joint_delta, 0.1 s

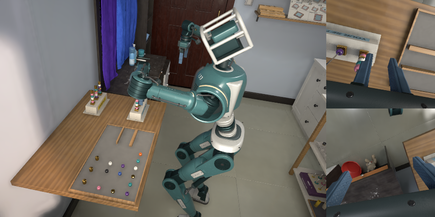R joints 123 72 -87 125 -60 112 -121, 302 -291 299, 0 0 -100, 0 100 0, 110. L joints 110 31 -107 108 105 -79 84, 415 93 153, 0 0 -100, -19 98 0, 28. Torso joints 329. Base. Camera -13 1121 883, 23 -79 -57, -94 -34 10

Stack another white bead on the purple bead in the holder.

R500500500500500501500500 L493592483540472494453500
